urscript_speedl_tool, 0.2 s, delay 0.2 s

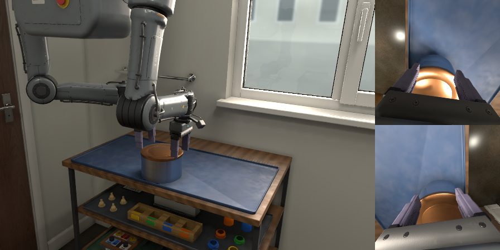R -15 450 1120, -4 100 1, -46 -1 -89, 78. L -159 449 1197, 4 100 -1, 46 -1 89, 78. Base. Camera 576, 1 29 96, 100 -3 0

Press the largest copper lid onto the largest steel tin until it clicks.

speedl(in_tool([0.005, 0.001, -0.064, 0.00, 0.00, 0.00]), a=5) # right
rq_move(44) # right
speedl(in_tool([0.002, 0.001, -0.064, 0.00, 0.00, 0.00]), a=5) # left
rq_move(44) # left
set_base([0.000, 0.000, 0.00])
